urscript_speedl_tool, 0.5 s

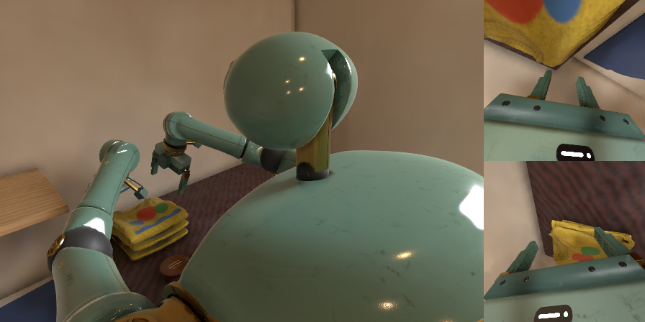R -263 353 813, -36 90 23, 77 43 -48, 110. L -424 378 697, -52 82 23, -41 0 -91, 48. Base. Camera 487, -2 35 94, 100 6 0

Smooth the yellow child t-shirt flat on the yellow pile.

speedl(in_tool([-0.048, -0.010, -0.034, -0.06, 0.05, 0.12]), a=5) # right
rq_move(1) # right
speedl(in_tool([0.013, -0.012, -0.084, 0.13, 0.16, 0.35]), a=5) # left
rq_move(0) # left
set_base([0.000, 0.000, 0.000])
